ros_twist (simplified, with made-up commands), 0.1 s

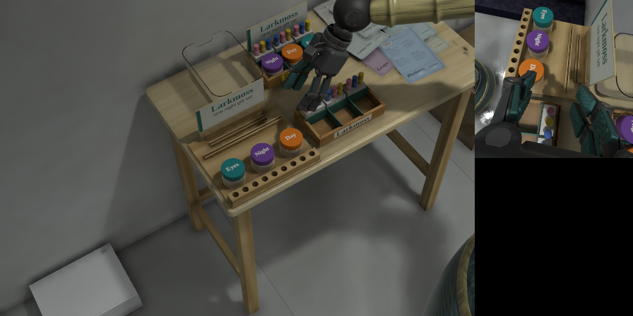R 748 88 124, -7 54 -84, 100 6 -4, 63. Camera -190 521 1324, 56 -16 -81, -35 -93 -6

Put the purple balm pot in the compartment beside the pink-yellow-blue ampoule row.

twist: {linear: {x: -0.036, y: 0.063, z: 0.005}, angular: {x: -0.20, y: 0.16, z: -0.65}}
gripper: {position: 0.063}
